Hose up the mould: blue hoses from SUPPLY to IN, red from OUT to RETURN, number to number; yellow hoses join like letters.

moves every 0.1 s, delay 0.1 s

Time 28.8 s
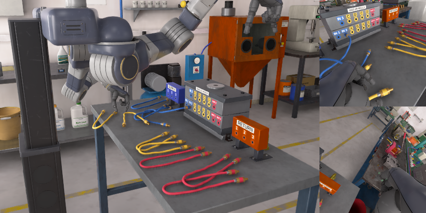C518 R580519507500600500591500542072t515488623i515606624m506543574r490540566l479539560e511524511 L448630636500586448400500500019t515477624i515429625m506457574r490460566l478461560e402592592

hold
L500499498501500500500
hold
hold
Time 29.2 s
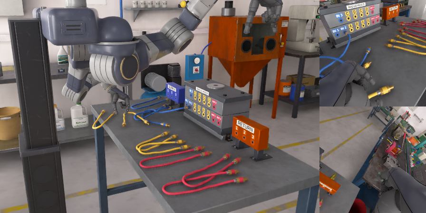C518 R580519507500600500591500542072t515488623i515606624m506543574r490540566l479539560e511524511 L449633636500586449400500500019t515477624i515429625m506457574r490460566l478461560e402592591

L502504496
L504509492500499500500
L507515488501498500500
L509520486
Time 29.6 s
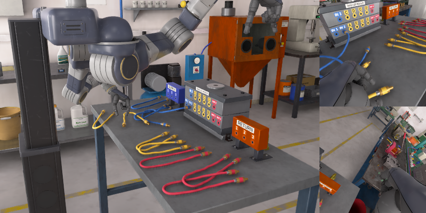C518 R580519507500600500591500542072t515488623i515606624m506543574r490540566l479539560e511524511 L450635634501586449400500499019t515477624i515429625m506457574r490460566l478461560e403594590

L507520488501499500500
L503517493
L500512497
L500507499
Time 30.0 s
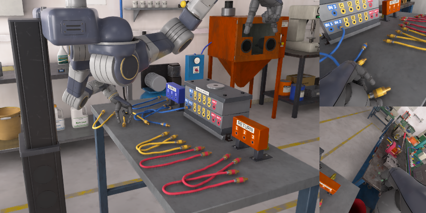C518 R580519507500600500591500542072t515488623i515606624m506543574r490540566l479539560e511524511 L453644630501587450400500497019t515477624i515429625m506457574r490460566l478461560e404598585

L500503499
Le497498501
hold
hold
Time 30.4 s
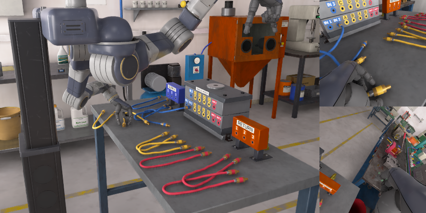C518 R580519507500600500591500542072t515488623i515606624m506543574r490540566l479539560e511524511 L453645630501587450400500497020t516477624i515429625m506457574r490460566l478461560e404597585

Lt499496500i500504500
Lt499495500i500505500
hold
Lt499494500i500505500
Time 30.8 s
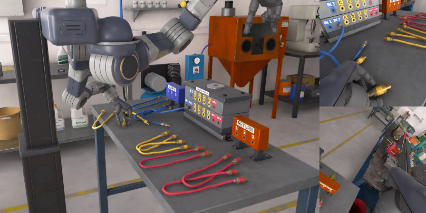C518 R580519507500600500591500542072t515488623i515606624m506543574r490540566l479539560e511524511 L453645630501587450400500497017t516476625i515432626m506457574r490460566l478461560e404597585

Lt499494500i500505500
Li500505500
Lt498494500i500506500
Lt498494500i500506500
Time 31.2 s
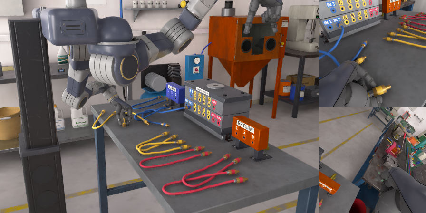C518 R580519507500600500591500542072t515488623i515606624m506543574r490540566l479539560e511524511 L453645630501587450400500497009t517471625i516437626m506457574r490460566l478461560e404597585

Lt498496500i500506500
Lt499492498i501507498
Lt500483494i503515494m500500497r500500497l501499498
Lt501475490i504523490
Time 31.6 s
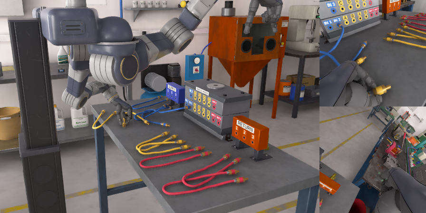C518 R580519507500600500591500542072t515488623i515606624m506543574r490540566l479539560e511524511 L453645630502587450400500497006t517469626i515440626m506457574r490460566l478461560e404597585

Lt501474489i504523489m500500497r500500497l501500497
L499496498t500473489i504524489m500500497r500500497l500500498
L499490499500499500500t501474490m500500497r500500497l500500498
L499478502t502478492i502522491m500500497r500500497l500500498
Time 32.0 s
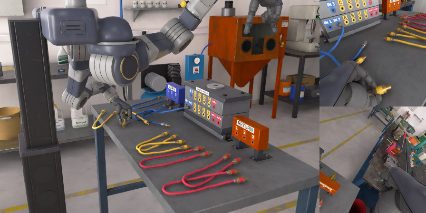C518 R580519507500600500591500542072t515488623i515606624m506543574r490540566l479539560e511524511 L453645630501587450400500497004t516467624i518441626m507456570r490460562l479460556e404597585

L499468504500498500500t504485496i500515495m500500497r500500497l501499498
L498461508500496500500t504487497i497512496m500500497l501499498
L498457513500494500500t506486496i496513495m500500497r500499497l500499498
L498454516500493500500t505482494i500516494m500500497l500500498
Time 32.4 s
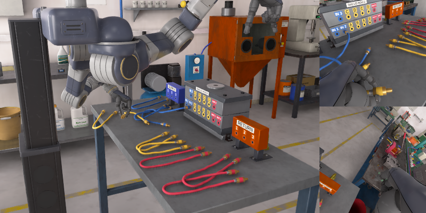C518 R580519507500600500591500542072t515488623i515606624m506543574r490540566l479539560e511524511 L452633632503587450400500493004t515468625i518441626m507456566r490460559l479460554e402596586

L498454517500493500500t504480493i502518493m500499498l500499498e494484518
L498454517498493499500t503478492i503520492r500499499e494481520
L497454517496493499500t502476491i504522491m500499499l500499499
L497454518495493499500t502474490i504524490r499499499
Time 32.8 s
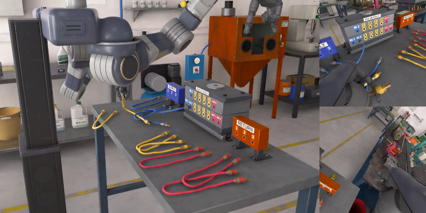C518 R580519507500600500591500542072t515488623i515606624m506543574r490540566l479539560e511524511 L452612641509586450402500482005t518468625i516441626m507455563r490459557l479459551e400589594

L497454518494493498500r499499499
L497455518493493498500i503525489
L497456517493493498500t504474490
L498460515494494498500e498472516
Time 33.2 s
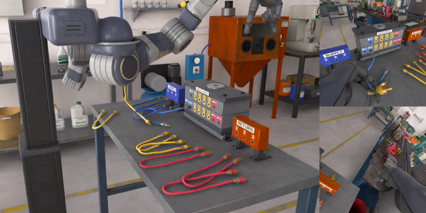C518 R580519507500600500591500542072t515488623i515606624m506543574r490540566l479539560e512524511 L451592649516581444404500472004t516467625i520441626m507455563r490458556l478458551e401579603

L498464513495494498500e493471514
L497469511496495498500e496475511
L497473509497496498500t506474490r500499500
L498475509497496498500
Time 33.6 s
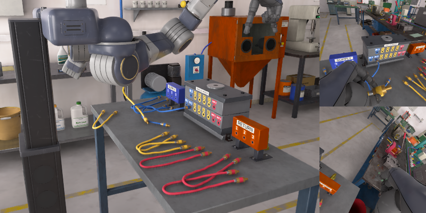C518 R580519507500600500591500542072t515488623i515606624m506543574r490540566l479539560e512524511 L450576656524575439407500463004t516467625i518441626m507455563r490458556l478458551e399567610

L499475509497496499500
L498475508497496499500
L498474508498496499500
L498474508499496499500
